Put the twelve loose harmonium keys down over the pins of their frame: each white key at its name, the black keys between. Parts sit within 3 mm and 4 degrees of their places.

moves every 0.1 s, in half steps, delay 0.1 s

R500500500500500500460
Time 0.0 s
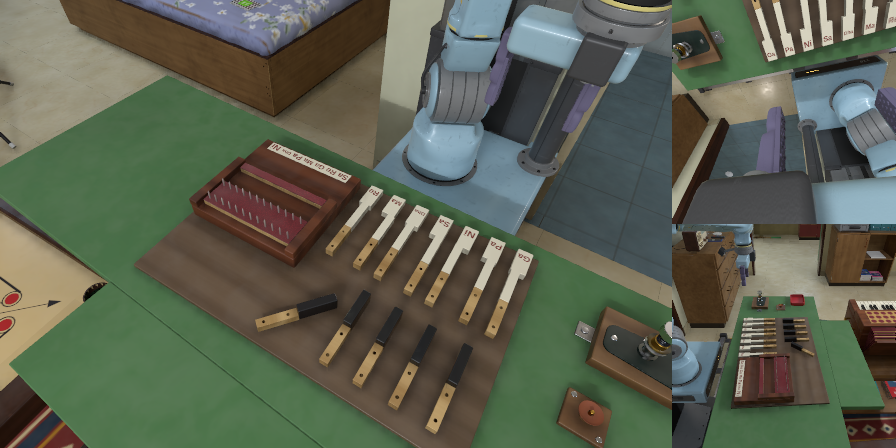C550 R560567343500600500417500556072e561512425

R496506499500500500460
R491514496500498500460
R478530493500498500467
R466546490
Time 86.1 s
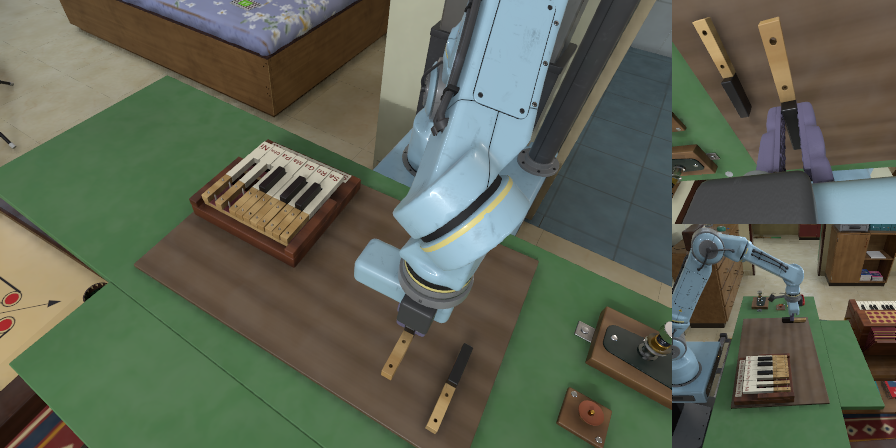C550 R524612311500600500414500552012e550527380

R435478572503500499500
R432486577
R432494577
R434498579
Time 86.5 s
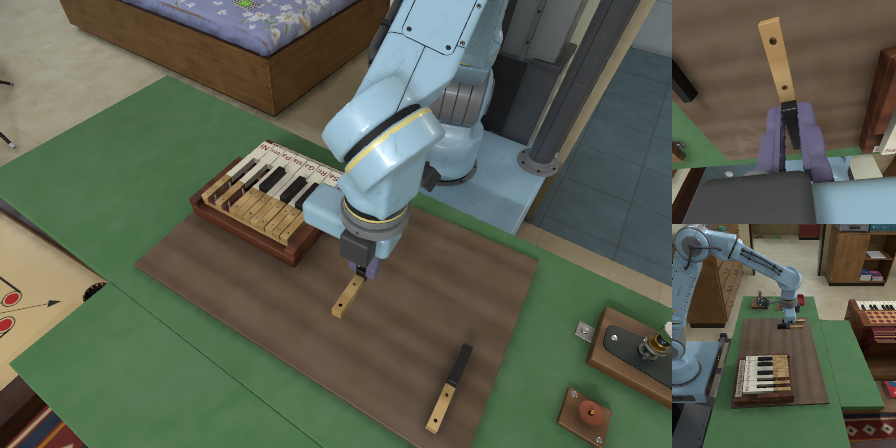C550 R509607327501600501414500551012e546522391

R433500576
R432500577503500499500
R432500577
R432500577
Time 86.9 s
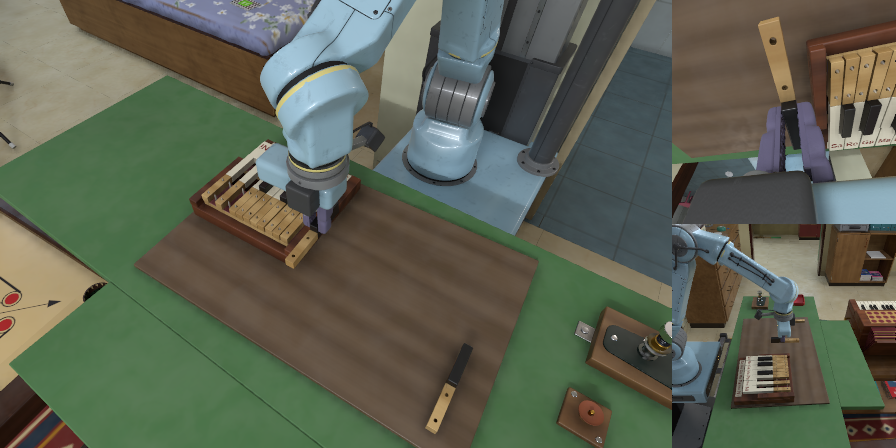C550 R495607344501600502414500551012e542519399

R433502576
R433504576
R435506572503500499500
R443508565
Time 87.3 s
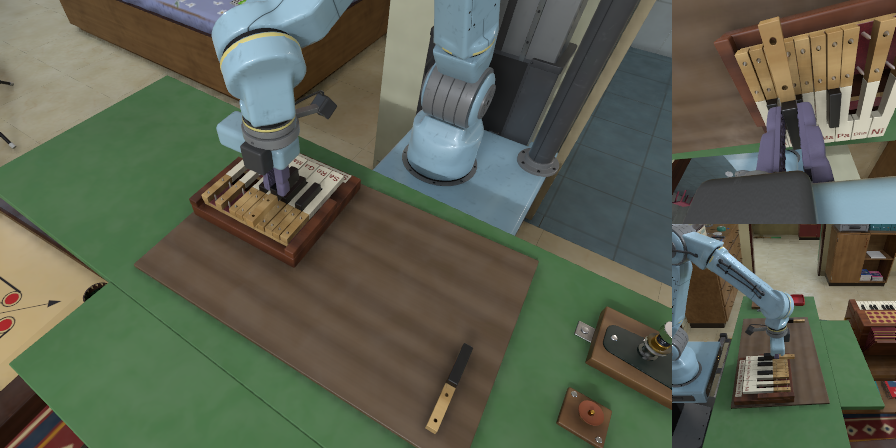C550 R480608361502600502414500551012e537519404

R451510556
R465510542
R477508528501502498500
R487504516
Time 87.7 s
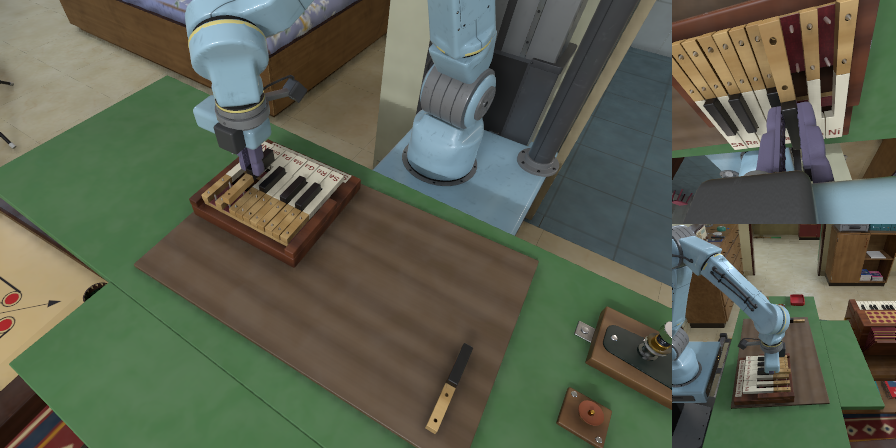C550 R471610372502600503414500551012e533519406

R493502507
R497500501502500501500
hold
hold
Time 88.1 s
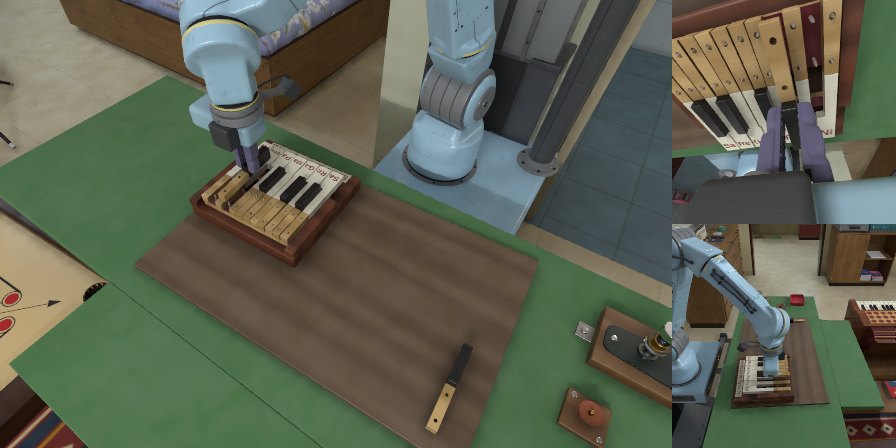C550 R469610374503600504415500552012e531520406

hold
R500506500501500503500
R502510501503500507500
R502512501
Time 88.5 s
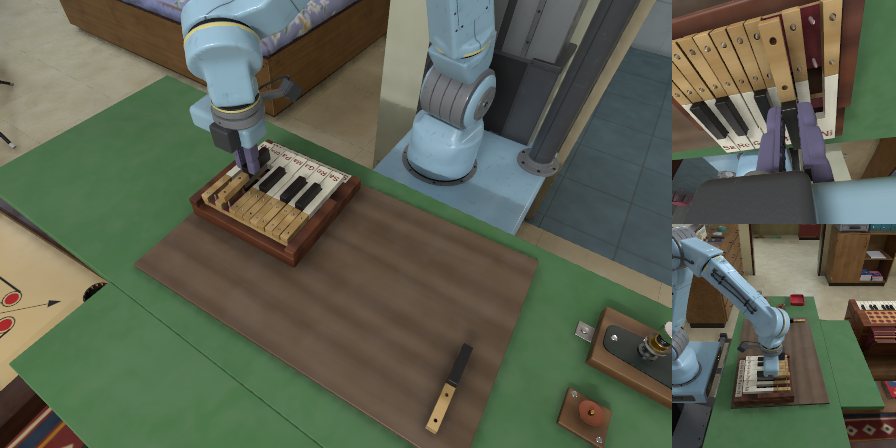C550 R469611374501600505415499552012e531520406

R500510500
R500512500
R500512500
R500514500499500502500
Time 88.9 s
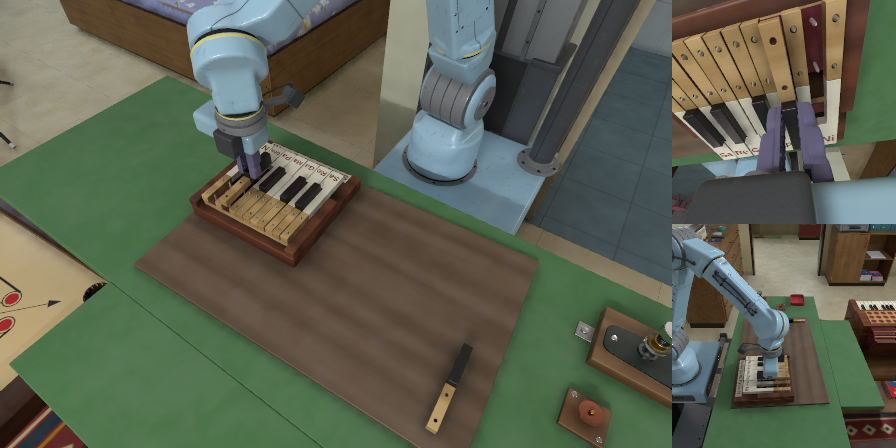C550 R470614374500600505415497552012e531520405

R500516500
R500516500496500502500
R500514500493500503500
R502506501495500504500
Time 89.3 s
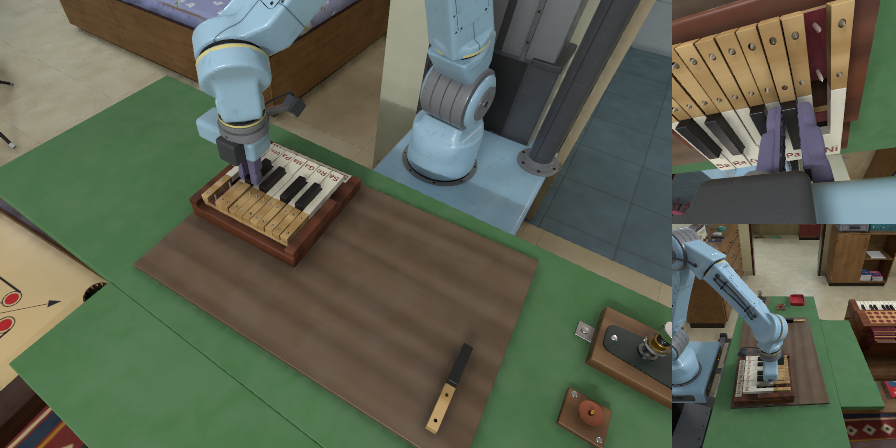C550 R469617374498600503415497552012e531520405

hold
hold
hold
R500500500500500500510
R501500498500500500505
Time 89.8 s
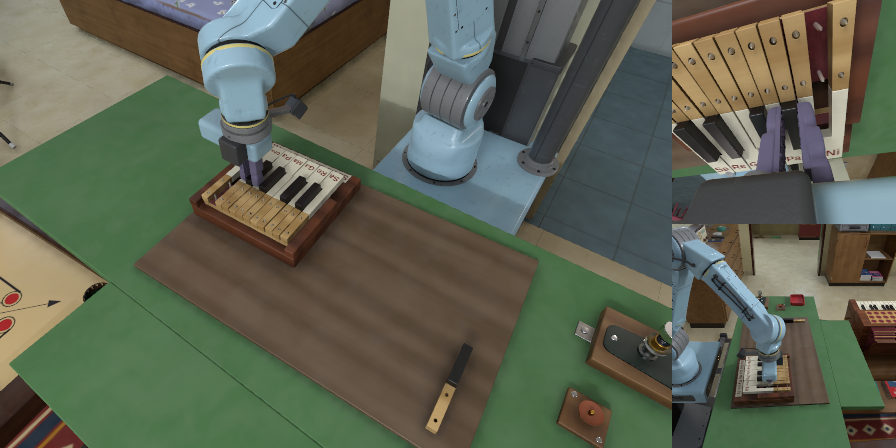C550 R470617374497600502415496552012e531520405

hold
hold
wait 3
R500480500
R503462499500500500507
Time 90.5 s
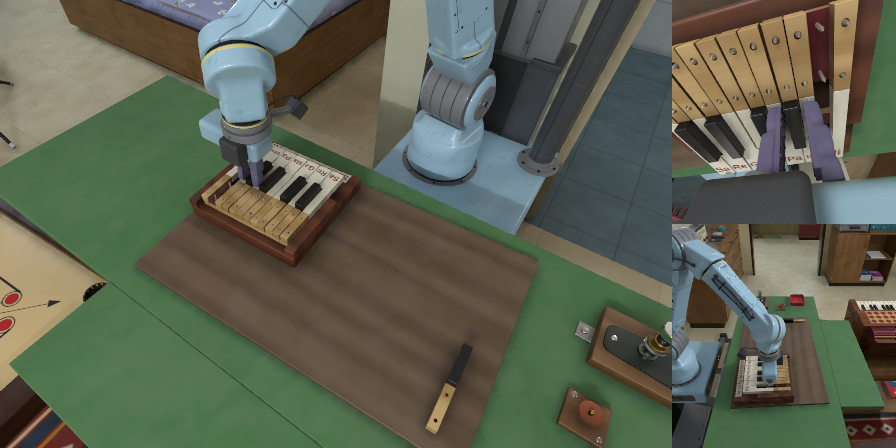C550 R470617374497600502415496552017e531520405

R509470494
R517490482
R532500466499500497500
R549500451
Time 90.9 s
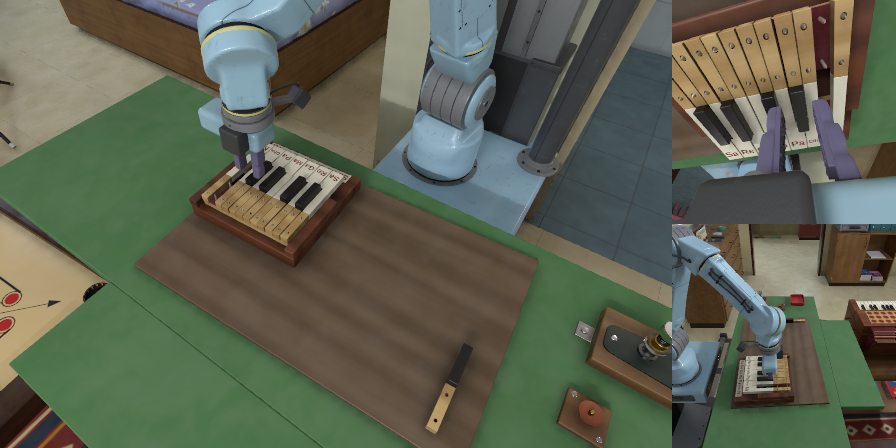C550 R472612372497600502415496552024e534519407

R562500435e528498483
R569500428e529500478
R572500428e526500479
R572500428498500499500
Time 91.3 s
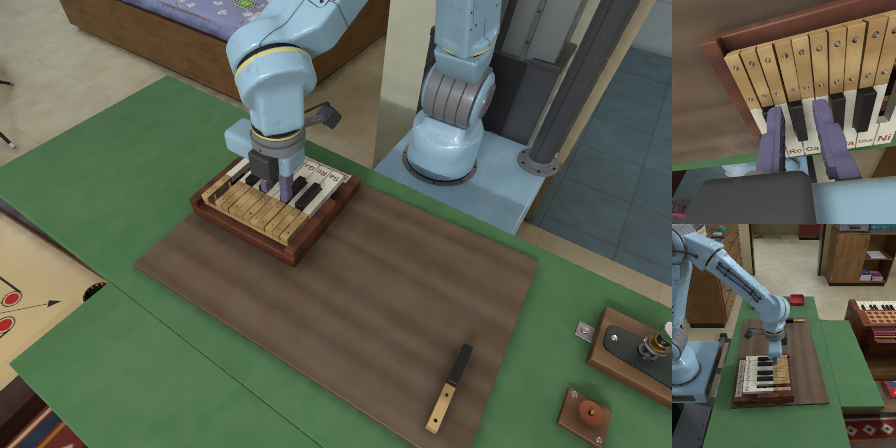C550 R484612359498600501415497552024e539518403

R572500428
R573500426
R570500426
R570502426499498497500
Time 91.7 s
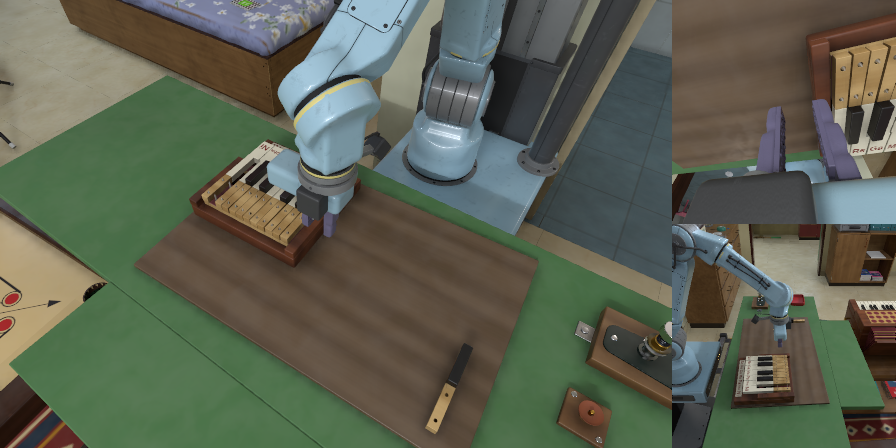C550 R500612342498600501415498552024e544519398

R572500428
R573500426
R572500428
R573502426
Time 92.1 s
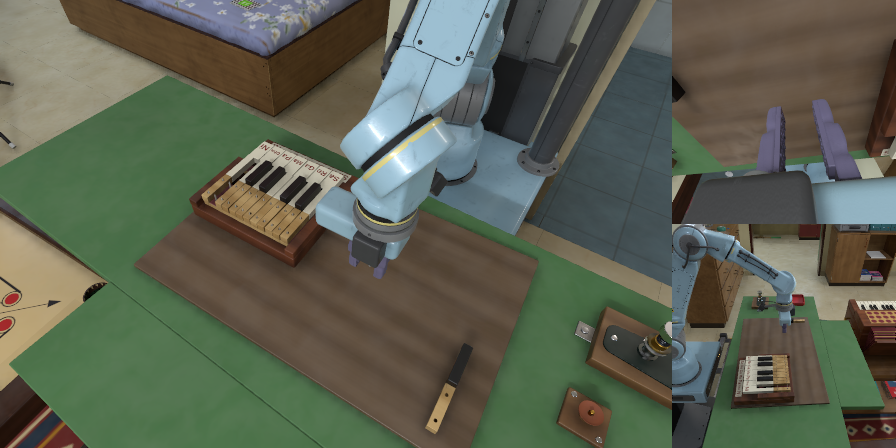C550 R516612326499600501414499552024e548522391

R573508426498500499500
R567516431
R560522439
R551524448
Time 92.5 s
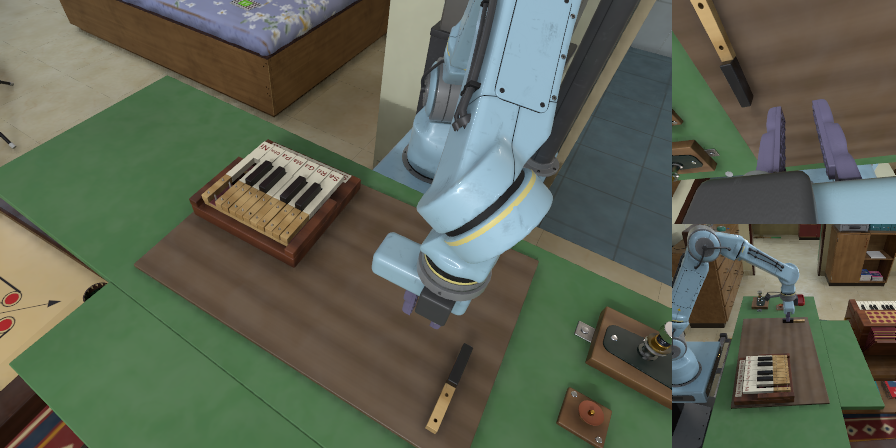C550 R531614310499600500414499552024e553527381

R538522460498500499500
R525518473
R514510486
R507504493
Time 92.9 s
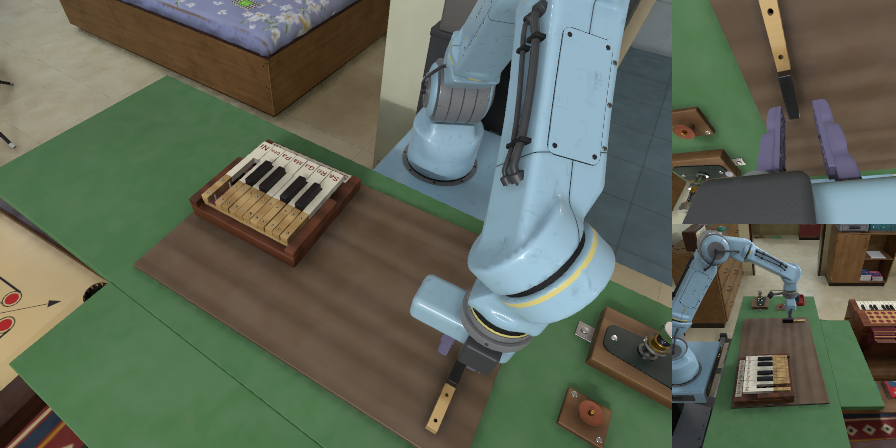C550 R540619301499600500414500552024e556531373

R501502498
hold
hold
hold
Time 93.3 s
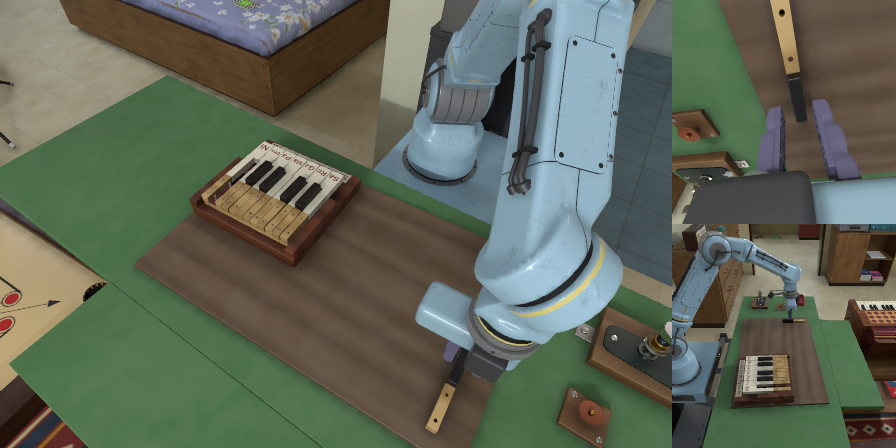C550 R541619300499600500414500552024e556532373

R496514495501500498500
R492528490
R491530492
R494522498
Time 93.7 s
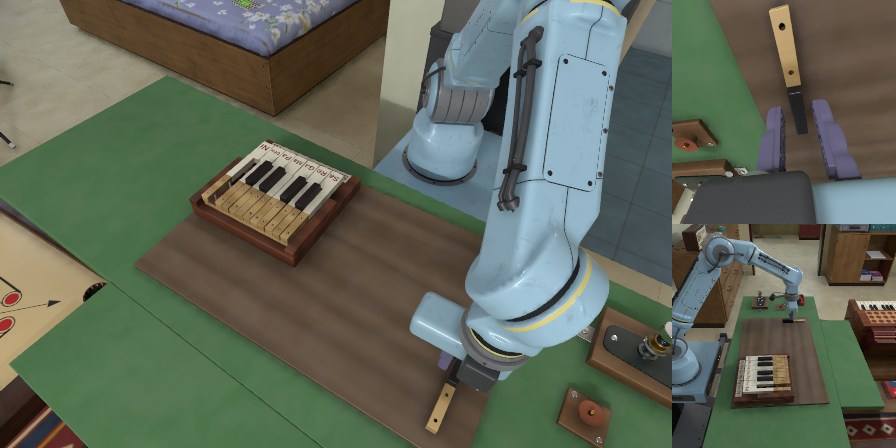C550 R540623299500600500414500552024e555534370

R496514499
R497508501
hold
hold
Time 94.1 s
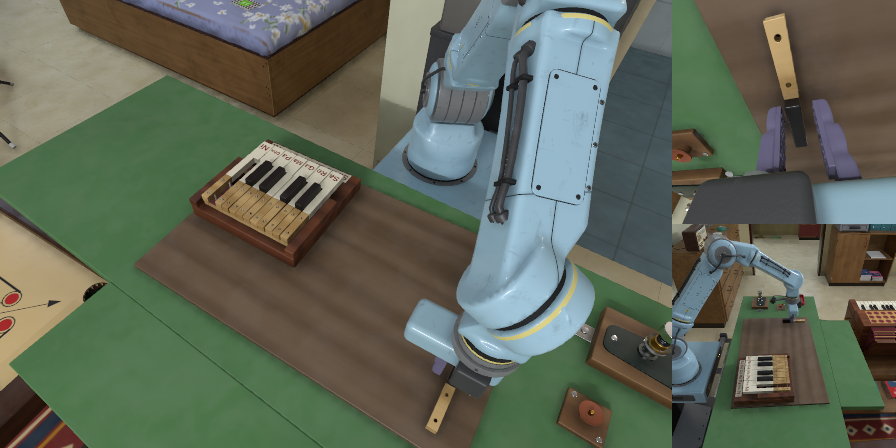C550 R539626299500600500414500552024e554535369

R498500499500500500476
hold
R500500500
hold
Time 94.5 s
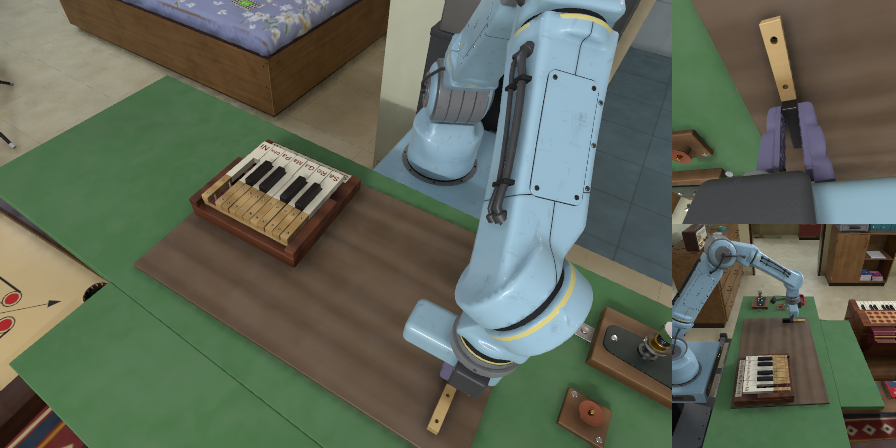C550 R539626299500600500414500552012e554535369

hold
hold
R500480500
R499460502
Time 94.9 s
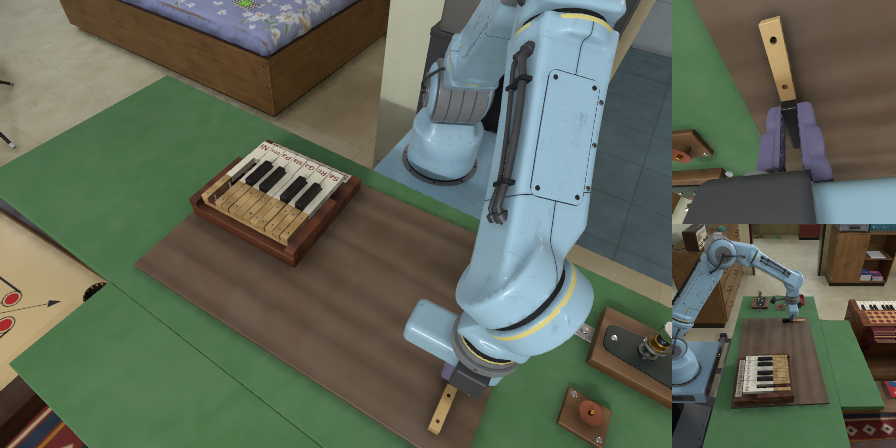C550 R539626299500600500414500552012e554535369

R492446509
R482444520
R464448536
R448458554501500498500
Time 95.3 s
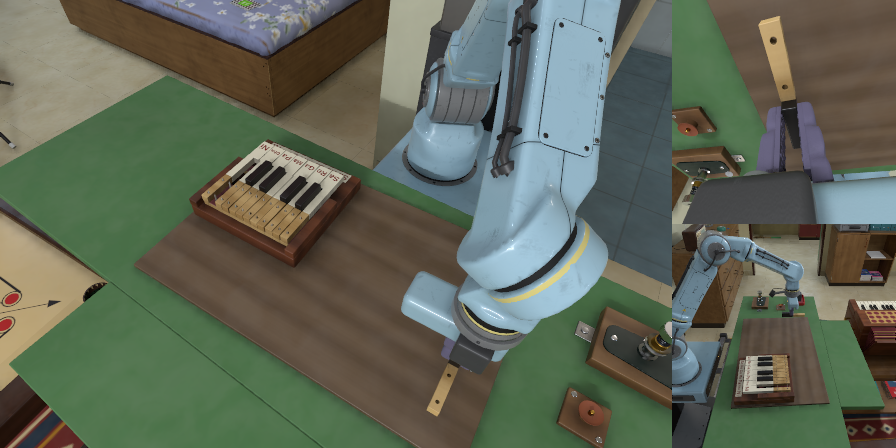C550 R536614302500600500414500552012e554531374

R434470567
R427478574
R424488579
R424494579503500499500
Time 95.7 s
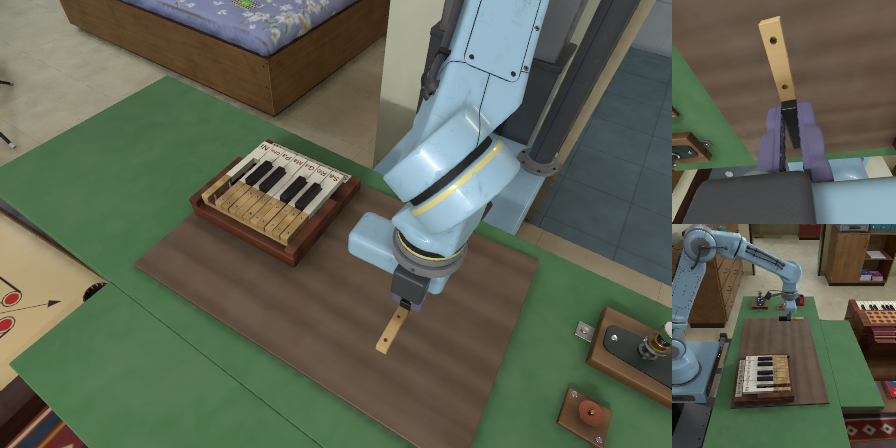C550 R521608317501600500414501552012e549524385

R425498577
R425500577
R424500579
R422500578
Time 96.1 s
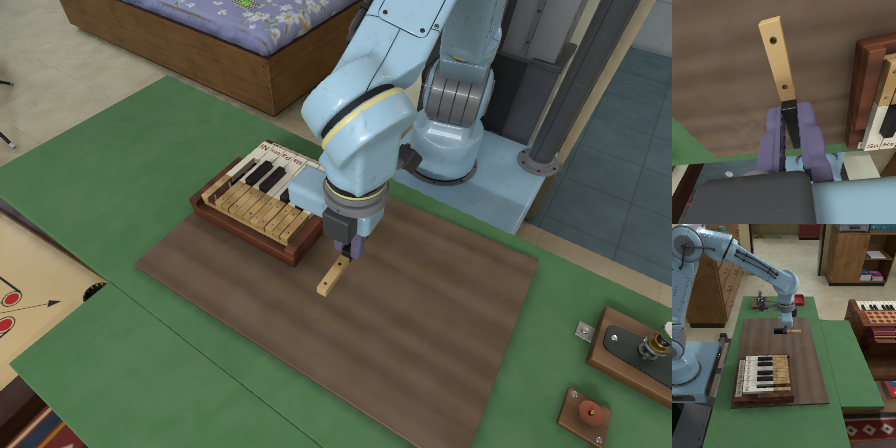C550 R505607335502600501414501552012e544520395

R425500577
R424500579e484496521
R424500579503500499500
R423500576
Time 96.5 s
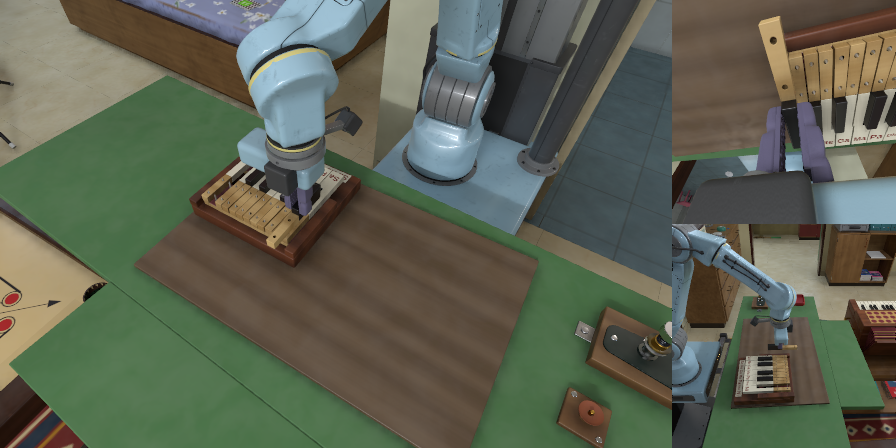C550 R488607352502600502414501552012e540519401

R423502576
R427506574
R437510566
R448510554
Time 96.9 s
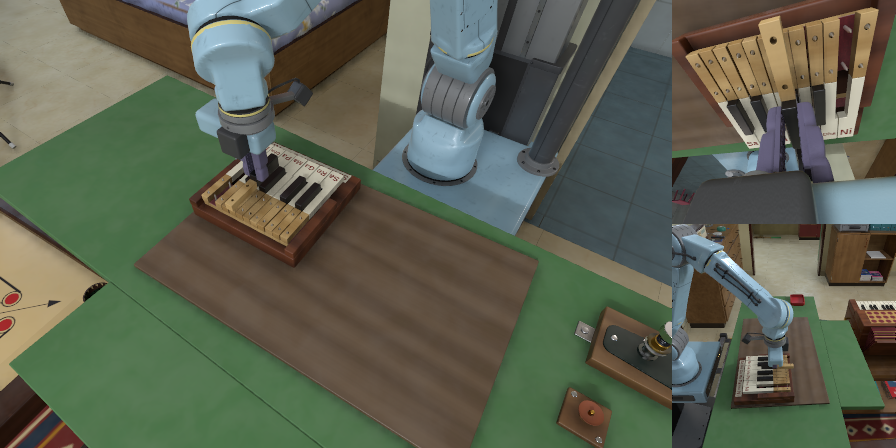C550 R472608369502600502414501552012e534519405

R461508541502500501500
R471508529
R486506514
R494502506
